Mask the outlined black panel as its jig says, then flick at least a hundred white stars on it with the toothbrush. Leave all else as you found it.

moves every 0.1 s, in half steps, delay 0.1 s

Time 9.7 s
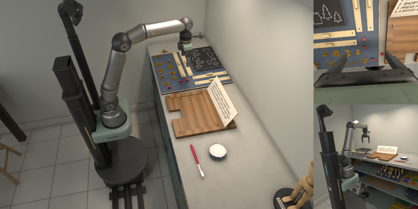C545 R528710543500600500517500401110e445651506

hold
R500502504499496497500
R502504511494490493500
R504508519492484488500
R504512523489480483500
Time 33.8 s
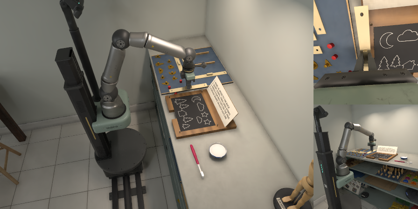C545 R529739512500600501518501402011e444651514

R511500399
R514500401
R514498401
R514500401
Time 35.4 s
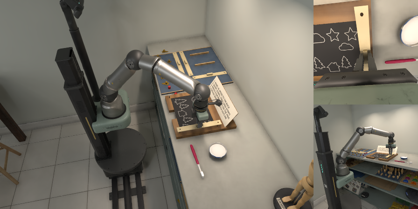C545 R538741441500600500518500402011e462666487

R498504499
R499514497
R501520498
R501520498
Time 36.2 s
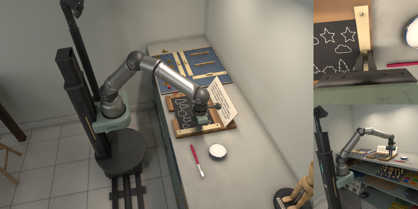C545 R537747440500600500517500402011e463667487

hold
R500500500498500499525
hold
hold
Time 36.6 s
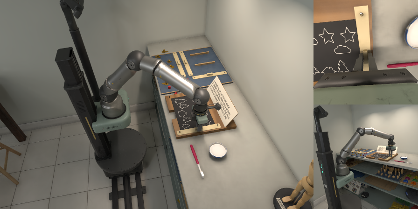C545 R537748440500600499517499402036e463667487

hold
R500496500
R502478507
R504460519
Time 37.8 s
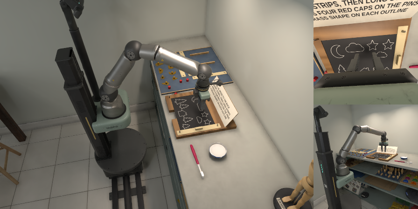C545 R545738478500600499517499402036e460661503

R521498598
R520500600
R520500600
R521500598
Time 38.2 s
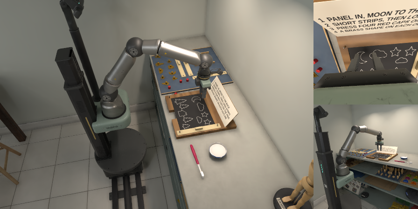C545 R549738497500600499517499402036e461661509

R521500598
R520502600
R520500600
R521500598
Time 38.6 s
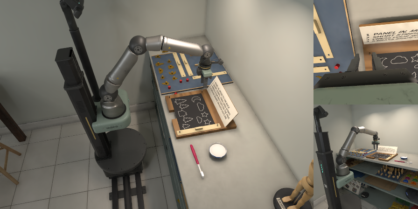C545 R554737522500600499517499402036e465664519

R521502598
R521500598
R519500595
R517502590
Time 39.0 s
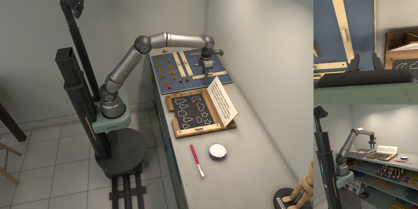C545 R559737544500600499517499402036e470669527

R515502572
R511500551
R505498526
R502500507
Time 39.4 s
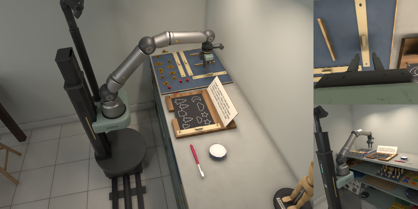C545 R561738556500600499517499402036e474674533

hold
hold
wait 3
R501500498
hold
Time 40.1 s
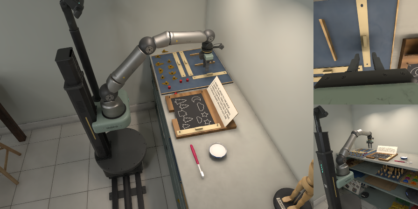C545 R561738556500600500517499402036e474674533

hold
hold
R514518503
R528536506
R532546506
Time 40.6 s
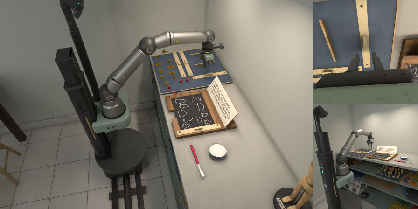C545 R563739556500600500517499402036e475676533

R528544504
R520540503
R510532502
R502516501
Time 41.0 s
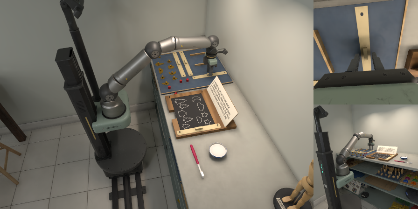C545 R569749557500600499517499402036e481683534

R500506500
hold
hold
R500500500502500501464
hold
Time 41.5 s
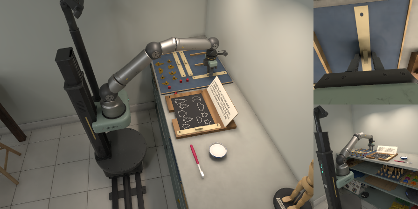C545 R569751557500600500517500402036e482684534

hold
hold
R498488499
R497466497
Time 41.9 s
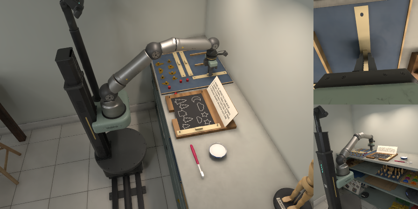C545 R569751557500600500517500402011e482684534

R488446487
R473436470
R456442451
R445464436
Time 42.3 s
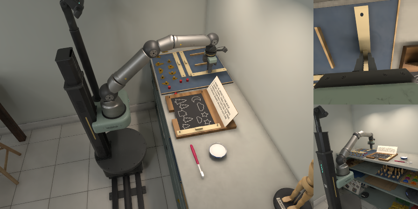C545 R566741553500600500517500402011e478678532

R438484427
R434494426
R434498426
R434500426
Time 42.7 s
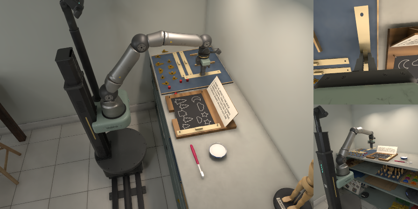C545 R552736538500600501517500402011e464663524

R435500424
R434498426
R435502428
R437508429
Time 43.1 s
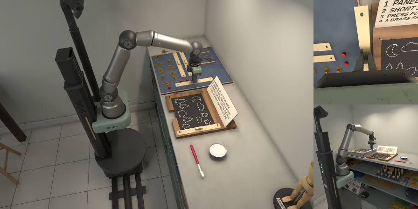C545 R538736521500600501517500402011e450654517

R449518442
R467526462
R482524480
hold
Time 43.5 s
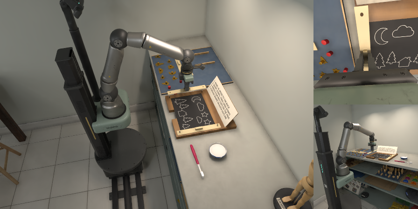C545 R526740509500600501517500402011e441650514

R501500498500498500500
R502500501
hold
R500506500
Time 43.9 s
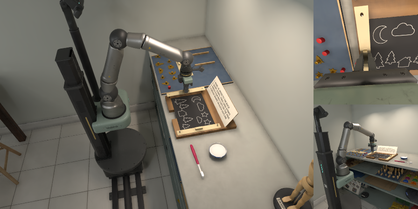C545 R525741508500600500518500402011e441650513

R500514500
R500520500
R500520500
R500518500
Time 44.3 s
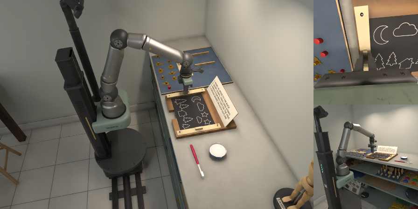C545 R525744508500600501518501402011e442651513

R500518500499500497500
R500514500
R500506500500500500500
hold
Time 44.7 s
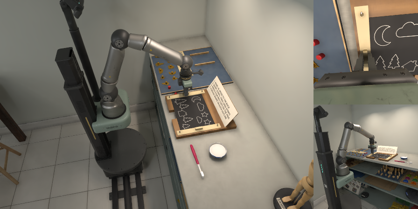C545 R525748508500600500518500402011e443651513

hold
R500500500500500500540
R500500500500500500540
R500500500500500500540
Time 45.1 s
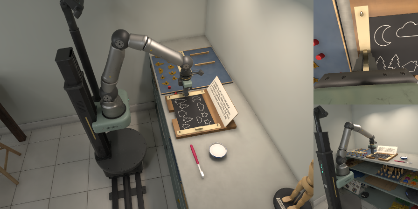C545 R525748508500600500518500402044e443651513

R500500500500500500518
hold
hold
R501498503
R502482511
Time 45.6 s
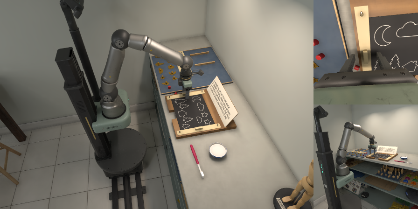C545 R525747508500600500518500402062e443651513

R503464527
R504464557
R506476586
R505488598
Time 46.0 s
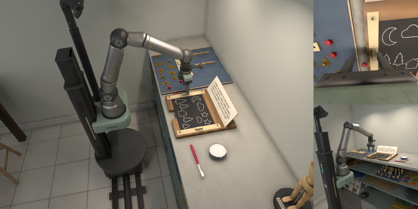C545 R526741518500600500518500402062e442650515

R506496603
R507500605
R508500604
R508500604
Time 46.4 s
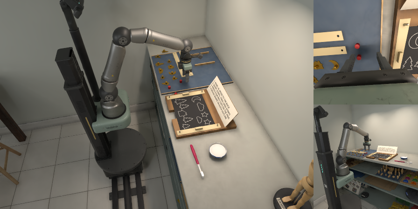C545 R528740543500600500518500402062e445652523

R508500604
R507502605
R508500604
R508500604
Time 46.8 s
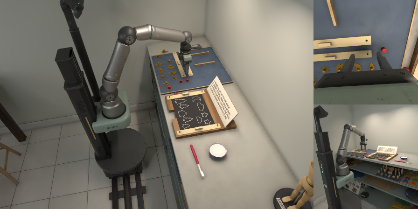C545 R529740564500600500518500402062e449655529

R508502604
R507504601
R505508594
R505518572
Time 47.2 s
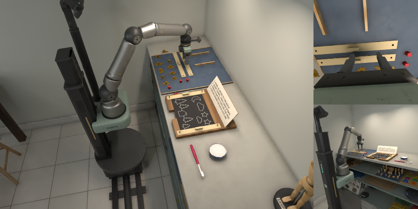C545 R531741587500600500518500402062e455661539

R504524546
R502516522
hold
hold
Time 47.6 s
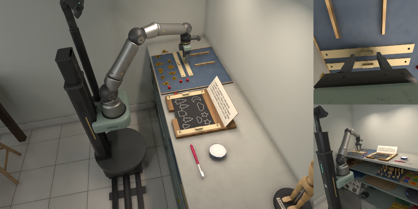C545 R532744596500600500518500402062e459666545

R501510496
R504522495500502500500
R503528497
R501524498
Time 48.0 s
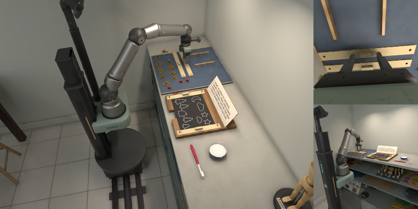C545 R532748595500600500517500401062e460666545

R500514500
hold
hold
R500500500
R500500500500500500460
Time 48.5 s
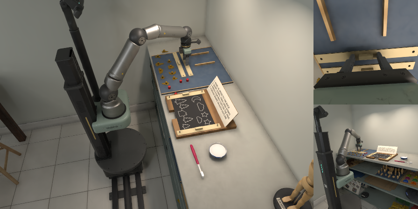C545 R532750595500600500517500401062e460667546

R500500500500500500460
R500500500500500500460
R500500500500500500490
R501496498500500500490
R500478494500500500490
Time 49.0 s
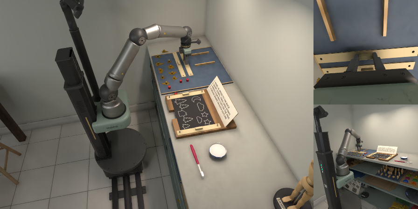C545 R532750595500600500517500401039e460667546

R505460482
R511454455
R515458427
R517474410
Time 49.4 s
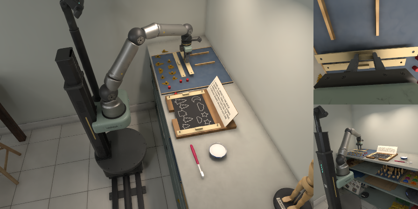C545 R533743590500600500517500401039e459665543

R520490403
R522498402
R522498402
R521500401
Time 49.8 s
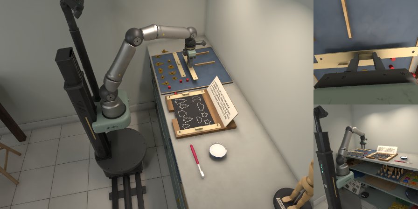C545 R538740569500600500517500401039e457661533

R521500399
R521500399
R521498401
R521500401
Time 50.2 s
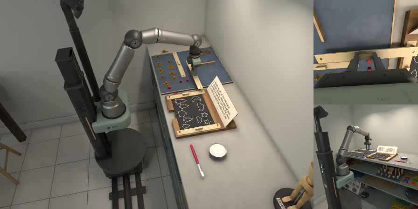C545 R543740544500600500517500401039e458659523

R521500401
R521500401
R522500402
R522500402
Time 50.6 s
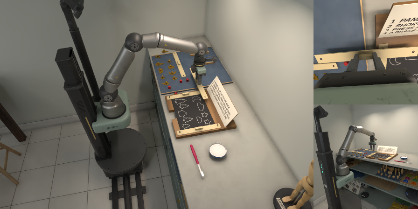C545 R548740521500600500517500401039e460660516

R521500401
R521500399
R521500401
R522500403
